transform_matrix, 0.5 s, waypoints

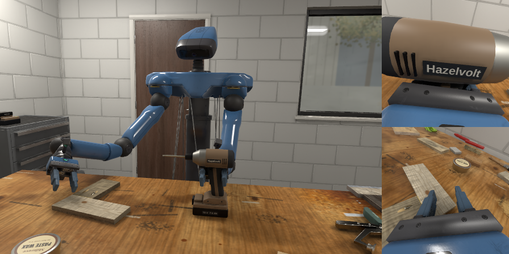R 779 -361 930, 72 56 -41, 69 -64 34, 47. L 794 126 989, 100 0 0, 0 -100 -7, 55. Camera 1478 138 1260, -98 -12 -16, -12 99 2
right matrix: 0.070 0.689 0.721 0.779 0.525 -0.640 0.561 -0.361 0.848 0.339 -0.406 0.930; gripper: 0.047
left matrix: -0.002 0.002 1.000 0.794 -0.068 -0.998 0.002 0.126 0.998 -0.068 0.002 0.989; gripper: 0.055

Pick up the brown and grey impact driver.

right matrix: 0.070 0.689 0.721 0.779 0.525 -0.641 0.561 -0.361 0.848 0.339 -0.407 0.929
left matrix: 0.003 0.003 1.000 0.795 -0.070 -0.998 0.004 0.126 0.998 -0.070 -0.003 0.988; gripper: 0.039
